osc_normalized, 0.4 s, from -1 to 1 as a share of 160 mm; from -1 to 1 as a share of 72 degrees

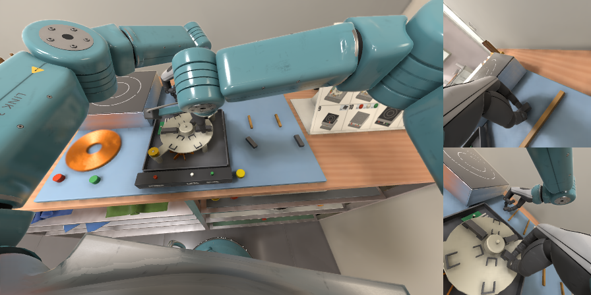R 456 101 75, 0 0 -100, 98 18 0, 2, tips 15 34 124, 16 58 126, 7 45 63. L 646 247 27, 0 0 -100, -1 -100 0, 1, tips 15 -35 124, 16 -59 125, 6 -44 72. Base. Camera 168 9 391, 57 7 -82, 13 -99 0

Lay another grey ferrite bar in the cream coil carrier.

[-0.001, 0.000, 0.008, 0.000, 0.000, 0.000, 0.93, -0.008, -0.082, 0.019, -0.013, 0.090, 0.027, 0.000, 0.000, 0.000, 0.000, 0.000, 0.000, 0.000, 0.000, 0.000, 1.00, 0.000, 0.000, 0.000, 0.000, 0.000, 0.000, 0.000, -0.002, -0.023, 0.000, 0.000, 0.000]
